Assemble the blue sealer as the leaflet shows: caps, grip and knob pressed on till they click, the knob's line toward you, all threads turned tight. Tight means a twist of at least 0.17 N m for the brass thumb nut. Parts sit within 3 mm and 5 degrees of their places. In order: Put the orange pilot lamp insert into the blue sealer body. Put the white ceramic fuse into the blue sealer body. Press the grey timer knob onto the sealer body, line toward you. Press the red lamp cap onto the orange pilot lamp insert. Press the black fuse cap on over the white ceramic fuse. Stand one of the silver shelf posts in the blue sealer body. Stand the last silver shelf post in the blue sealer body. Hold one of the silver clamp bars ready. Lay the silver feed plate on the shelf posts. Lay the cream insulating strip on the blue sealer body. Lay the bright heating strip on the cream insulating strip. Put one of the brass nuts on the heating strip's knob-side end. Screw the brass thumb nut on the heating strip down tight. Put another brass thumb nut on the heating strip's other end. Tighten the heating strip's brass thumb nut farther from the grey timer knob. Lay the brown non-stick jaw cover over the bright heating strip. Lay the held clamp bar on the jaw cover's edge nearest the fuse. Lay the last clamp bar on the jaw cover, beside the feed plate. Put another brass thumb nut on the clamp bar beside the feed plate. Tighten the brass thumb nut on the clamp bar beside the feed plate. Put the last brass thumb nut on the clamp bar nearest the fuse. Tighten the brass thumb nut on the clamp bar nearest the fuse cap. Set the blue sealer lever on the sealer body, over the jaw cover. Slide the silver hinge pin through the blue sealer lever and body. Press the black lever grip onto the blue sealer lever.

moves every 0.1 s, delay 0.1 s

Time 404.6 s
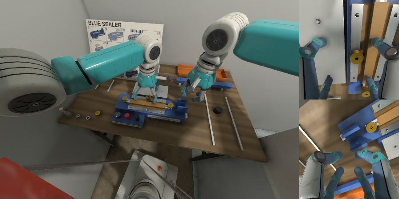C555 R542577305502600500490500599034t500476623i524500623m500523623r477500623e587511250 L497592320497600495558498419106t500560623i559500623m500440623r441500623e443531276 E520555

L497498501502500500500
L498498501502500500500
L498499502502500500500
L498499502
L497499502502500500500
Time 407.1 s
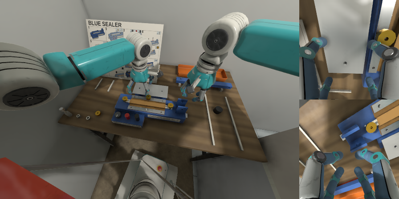C555 R542576305502600500490500599034t500476623i524500623m500523623r477500623e587511250 L490593331497600505558506419098t500552624i559500623m500440623r441500623e441530279 E520555

L513499492t500512498
L509499489t500513498e503500499
L504499489t500512498
L499499491t500508498
L496499493t500500499
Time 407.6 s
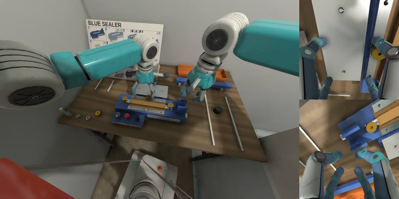C555 R542577305502600500490500599034t500476623i524500623m500523623r477500623e587511250 L495593329497600505558505419110t500564623i559500623m500440623r441500623e442530279 E520555

L493499494t500495501
L492498495t500494502
L489498496t500494502
L487498498
L486499502t500493501
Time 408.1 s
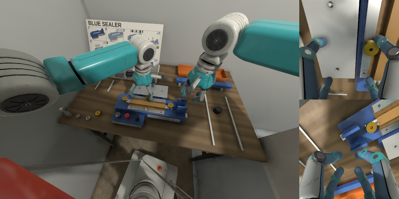C555 R541577305502600500490500599034t500476623i524500623m500523623r477500623e587511250 L491593325497600504558505419111t500565622i559500623m500440623r441500623e437532276 E520555

L486499506t500491501
L486500509t500489502
L488500512t500486502
L493500513t500483503
L503499511t500486502
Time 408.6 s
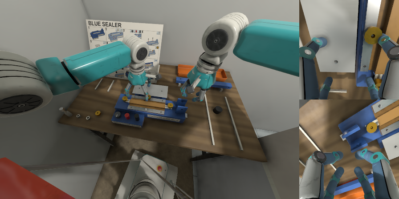C555 R541576305502600501490500599034t500476623i524500623m500523623r477500623e587511250 L486593328497600504558505419111t500565622i559500623m500440623r441500623e435532277 E520555

L509499505t500499500
L511498501t500506500
L511498499t500507499
L513498497t500509499
L515499495t500510499
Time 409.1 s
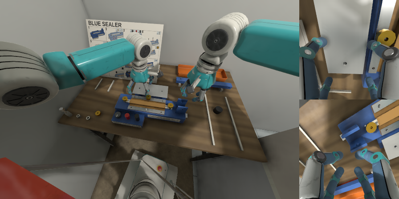C555 R542577305502600500490500599034t500476623i524500623m500523623r477500623e587511250 L490593331497600505558506419098t500552624i559500623m500440623r441500623e439530279 E520555

L513499492t500513498
L508499489t500514498
L504499489t500512497
L499499491
L496499493t500500499
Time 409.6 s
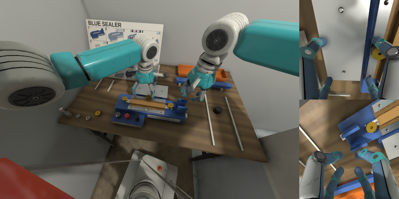C555 R542577305502600500490500599034t500476623i524500623m500523623r477500623e587511250 L495593328497600504558505419112t500565622i559500623m500440623r441500623e442531278 E520555

L493499494t500495501
L492498495t500494502
L494498497t500495502
Lt500494502
Lt500493501
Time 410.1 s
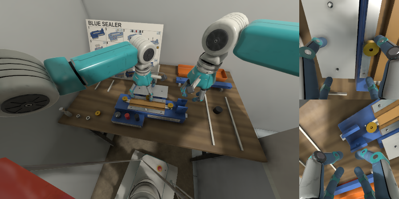C555 R541577305502600500490500599034t500476623i524500623m500523623r477500623e587511250 L492593326497600505558505419110t500564622i559500623m500440623r441500623e439532276 E520555

Lt500493501
L497499500t500492501
L492498500500500501500t500492501
L487497501t500491501
L484497504500501501500
L484497508t500489501
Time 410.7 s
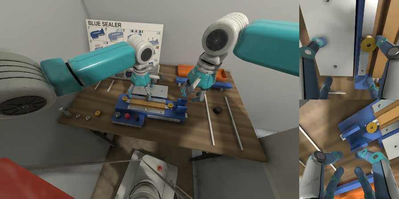C555 R541577305502600500490500599034t500476623i524500623m500523623r477500623e587511250 L489593325497600504558505418111t500565622i559500623m500440623r441500623e437533275 E520555

L486498511t500488502
L491498513t500487502
L499499509t500497501
L504499506t500504500
L508499503t500507499
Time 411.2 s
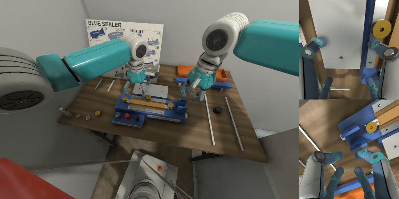C555 R541577305502600500490500599034t500476623i524500623m500523623r477500623e587511250 L486593330496600504557505418100t500554624i559500623m500440623r441500623e436531278 E520555

L509499502
L511499500
L514498498t500504499
L515499495t500506499
L513499492t500509499
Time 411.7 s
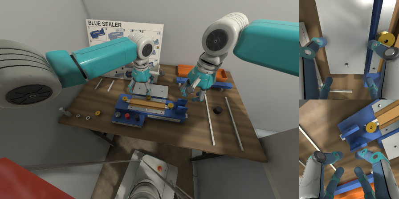C555 R542577305502600500490500599034t500476623i524500623m500523623r477500623e587511250 L491593331496600504557506418098t500552624i559500623m500440623r441500623e440530279 E520555

L509499489t500512499
L505499488t500514498
L500500489t500513498
L495500490t500510498
L491499493
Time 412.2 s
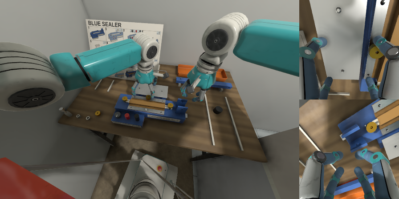C555 R541577305502600500490500599034t500476623i524500623m500523623r477500623e587511250 L494593328497600504558505419111t500565622i559500623m500440623r441500623e442530278 E520555

L491498495t500497501e488504498
L490498496t500493501e488503499
L488498497t500491502
L487498502t500490501
L486499506t500490501
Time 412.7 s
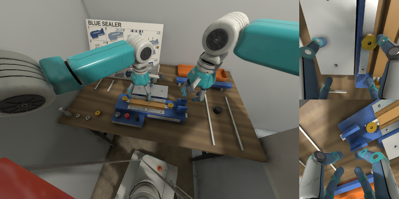C555 R541576305502600500490500599034t500476623i524500623m500523623r477500623e587511250 L489592325497600504557505418112t500566622i559500623m500440623r441500623e437532276 E520555

L489500510t500489502
L493501512t500489502
L499500509t500496501
L504499505t500503500
L508498503t500505499
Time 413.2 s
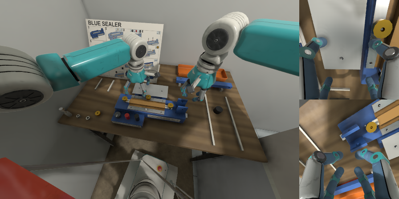C555 R542576305502600500490500599034t500476623i524500623m500523623r477500623e587511250 L486593330496600504557505418101t500555624i559500623m500440623r441500623e435531278 E520555

L510499502
L512499500
L514498497t500504500
L514499494t500507500
L513499492t500510499
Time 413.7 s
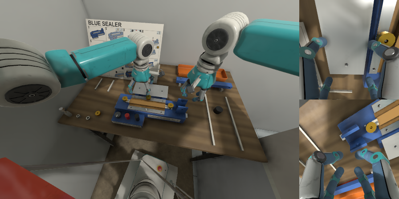C555 R542576305502600500490500599034t500476623i524500623m500523623r477500623e587511250 L492593331496600504557506418097t500551624i559500623m500440623r441500623e441530280 E520555

L510500490t500513498
L506500488t500515497
L500500488t500514497
L495499490t500510498
L491498493
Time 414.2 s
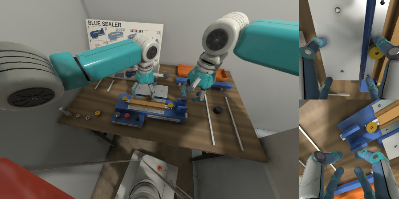C555 R541576305502600500490500599034t500476623i524500623m500523623r477500623e587511250 L494593328496600504558505419111t500565622i559500623m500440623r441500623e442530278 E520555

L491497495t500496501
L490497496t500493502
L488498498t500491502
L487498502t500491502
L486499506t500490502
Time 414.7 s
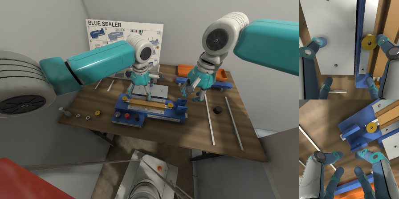C555 R541576305502600500490500599034t500476623i524500623m500523623r477500623e587511250 L489592325497600504557505418112t500566622i559500623m500440623r441500623e437532276 E520555

L489500510t500489502
L493501512t500488501
L499501509t500494500
L503500505t500502500
L508499503t500505500
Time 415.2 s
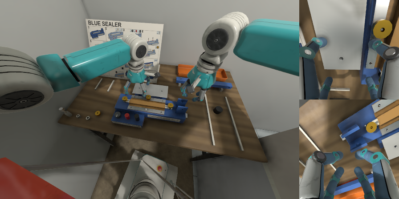C555 R541576305502600500490500599034t500476623i524500623m500523623r477500623e587511250 L486593330496600504557505418100t500554624i559500623m500440623r441500623e435531277 E520555

L510499502
L512499500
L514499498t500505499
L515499495
L513499492t500510498
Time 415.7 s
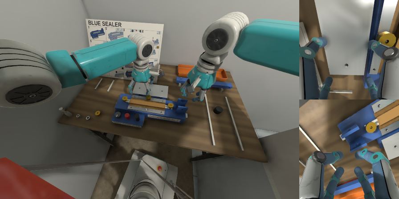C555 R542576305502600500490500599034t500476623i524500623m500523623r477500623e587511250 L491593331496600504557506418098t500552624i559500623m500440623r441500623e440530279 E520555

L509499489t500513498
L505500488t500514498
L500500488t500512498
L495499490t500508498
L492497493
